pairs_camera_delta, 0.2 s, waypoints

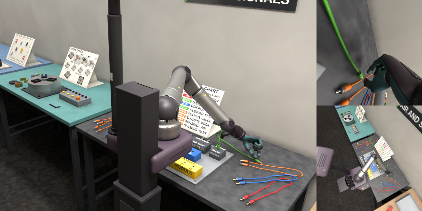R 522 264 1640, 40 89 -19, 78 -23 58, 6, tips 16 32 123, 16 62 124, 6 44 74, -10 41 65, -21 39 59. Base. Camera 1726, 2 -92 -40

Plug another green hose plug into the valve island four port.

position x=-2 y=+17 z=+8 rotation rx=-2.3 ry=+0.5 rz=-2.1 grip=-6 thumb thumb_x=+1 thumb_y=+12 thumb_z=-4 index index_x=+1 index_y=-12 index_z=-4 middle middle_x=+0 middle_y=+0 middle_z=-2 ring ring_x=+0 ring_y=+0 ring_z=-2 little little_x=+1 little_y=+0 little_z=-3 | base forward=+0 left=+0 turn_left=+0.0
